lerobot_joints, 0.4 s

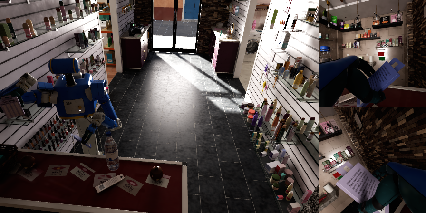R joints 96 62 -44 103 -138 102 -43, 638 -190 1509, 87 31 -38, 34 -94 0, 79, tips 15 0 124, 21 94 126, 4 95 125. L joints 14 19 -6 133 21 -63 51, 565 105 1153, 50 -64 -58, -86 -25 -45, 55, tips 16 -10 124, 21 -80 125, 4 -80 125. Torso joints 684. Base. Camera 1722 386 2113, -83 18 -53, 21 98 1
{"right_j1.pos": 96.4, "right_j2.pos": 61.9, "right_j3.pos": -43.6, "right_j4.pos": 103.4, "right_j5.pos": -137.8, "right_j6.pos": 102.5, "right_j7.pos": -42.7, "right_grip.pos": 82, "right_thumb_x.pos": 14.7, "right_thumb_y.pos": 0.3, "right_thumb_z.pos": 124.5, "right_index_x.pos": 21.2, "right_index_y.pos": 93.5, "right_index_z.pos": 125.8, "right_middle_x.pos": 4.1, "right_middle_y.pos": 94.5, "right_middle_z.pos": 125.2, "left_j1.pos": 14.4, "left_j2.pos": 18.7, "left_j3.pos": -5.9, "left_j4.pos": 133.4, "left_j5.pos": 21.1, "left_j6.pos": -62.9, "left_j7.pos": 51.2, "left_grip.pos": 57, "left_thumb_x.pos": 15.5, "left_thumb_y.pos": -10.5, "left_thumb_z.pos": 124.2, "left_index_x.pos": 21.3, "left_index_y.pos": -79.7, "left_index_z.pos": 125.1, "left_middle_x.pos": 4.3, "left_middle_y.pos": -80.3, "left_middle_z.pos": 125.2, "t1.pos": 684.0, "forward.pos": 0.0, "left.pos": 0.0, "turn_left.pos": 0.0}

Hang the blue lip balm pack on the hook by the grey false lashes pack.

{"right_j1.pos": 96.6, "right_j2.pos": 61.8, "right_j3.pos": -43.6, "right_j4.pos": 103.3, "right_j5.pos": -137.9, "right_j6.pos": 102.5, "right_j7.pos": -42.7, "right_grip.pos": 67, "right_thumb_x.pos": 16.7, "right_thumb_y.pos": 17.3, "right_thumb_z.pos": 124.5, "right_index_x.pos": 21.1, "right_index_y.pos": 81.1, "right_index_z.pos": 126.5, "right_middle_x.pos": 4.2, "right_middle_y.pos": 89.0, "right_middle_z.pos": 125.1, "left_j1.pos": 14.3, "left_j2.pos": 11.8, "left_j3.pos": -9.8, "left_j4.pos": 136.3, "left_j5.pos": 1.1, "left_j6.pos": -68.5, "left_j7.pos": 67.5, "left_grip.pos": 41, "left_thumb_x.pos": 16.3, "left_thumb_y.pos": -27.0, "left_thumb_z.pos": 122.3, "left_index_x.pos": 21.0, "left_index_y.pos": -68.6, "left_index_z.pos": 123.9, "left_middle_x.pos": 4.3, "left_middle_y.pos": -74.3, "left_middle_z.pos": 124.2, "t1.pos": 683.4, "forward.pos": 0.0, "left.pos": 0.0, "turn_left.pos": 0.0}
